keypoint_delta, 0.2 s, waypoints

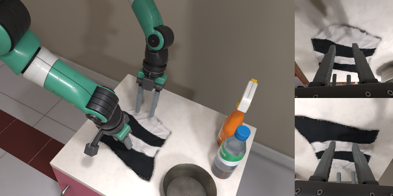R -25 667 427, 18 95 25, -80 0 60, 36. L 39 668 543, -11 95 -28, 94 0 -35, 36. Base. Camera 1451, 5 74 67, 100 -7 0

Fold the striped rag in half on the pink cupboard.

R500507500 L500507500 B500500500
